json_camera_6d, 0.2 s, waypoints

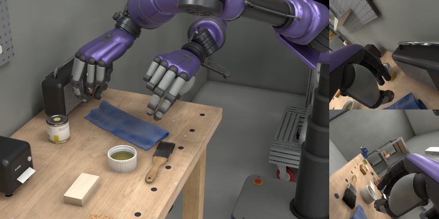R -21 8 1720, -53 84 -5, -14 -15 -98, 30, tips 26 54 218, 41 110 219, 11 110 219, -17 71 116, -37 68 104. L -254 -55 1831, -16 92 35, 73 -12 67, 31, tips 26 -53 218, 41 -110 219, 11 -110 220, -17 -70 115, -37 -68 104. Camera 940, 0 -88 -48
{"right": {"position": [-0.021, 0.008, 1.720], "rotation": [0.833, 0.515, -0.202, -0.142, -0.153, -0.978], "gripper": 0.030, "thumb": [0.026, 0.054, 0.218], "index": [0.041, 0.110, 0.219], "middle": [0.011, 0.110, 0.219], "ring": [-0.017, 0.071, 0.116], "little": [-0.037, 0.068, 0.104]}, "left": {"position": [-0.254, -0.055, 1.831], "rotation": [-0.661, -0.363, 0.656, 0.732, -0.123, 0.670], "gripper": 0.031, "thumb": [0.026, -0.053, 0.218], "index": [0.041, -0.110, 0.219], "middle": [0.011, -0.110, 0.220], "ring": [-0.017, -0.070, 0.115], "little": [-0.037, -0.068, 0.104]}}

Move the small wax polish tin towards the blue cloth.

{"right": {"position": [-0.021, 0.003, 1.719], "rotation": [0.835, 0.513, -0.199, -0.142, -0.150, -0.979], "gripper": 0.030, "thumb": [0.027, 0.054, 0.218], "index": [0.041, 0.110, 0.219], "middle": [0.011, 0.110, 0.220], "ring": [-0.017, 0.071, 0.115], "little": [-0.037, 0.068, 0.104]}, "left": {"position": [-0.254, -0.058, 1.828], "rotation": [-0.664, -0.359, 0.656, 0.730, -0.121, 0.672], "gripper": 0.031, "thumb": [0.026, -0.053, 0.218], "index": [0.041, -0.111, 0.220], "middle": [0.011, -0.110, 0.219], "ring": [-0.017, -0.070, 0.115], "little": [-0.036, -0.068, 0.104]}}
